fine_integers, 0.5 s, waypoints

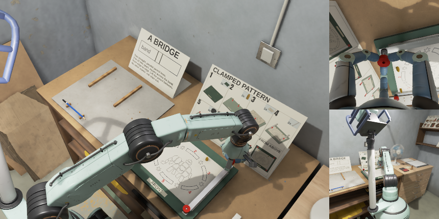R 571 -272 73, -1 0 -100, -74 67 1, 22, tips 0 -21 131, 17 9 132, -16 8 132. Base. Camera -44 -522 1147, 44 45 -78, 72 -70 1
57055,-27167,7291,12698,-28600,-2,2210,0,-2052,13147,1676,861,13186,-1583,814,13209,0,0,0

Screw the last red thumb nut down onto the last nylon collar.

57034,-27132,6576,13812,-28080,5,707,0,-1701,12955,1020,556,12781,-875,330,12712,-1,25,0
